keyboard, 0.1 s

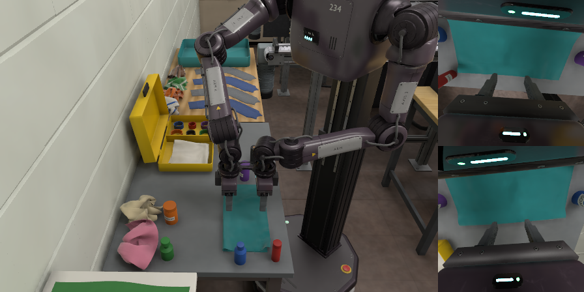R 21 834 843, 0 100 0, -3 0 -100, 59. L 130 834 840, 0 100 -1, 3 1 100, 59. Base. Camera 905, -1 59 81, 100 2 0

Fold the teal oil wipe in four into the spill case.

R> f6 L> f5
